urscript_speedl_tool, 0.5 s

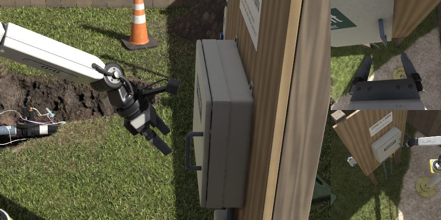R 5 648 989, 62 78 2, 3 0 -100, 68. Camera 1822, 0 50 86, 100 -1 0

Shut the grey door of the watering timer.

speedl(in_tool([-0.024, 0.001, -0.060, 0.00, 0.00, 0.00]), a=5)
rq_move(1)
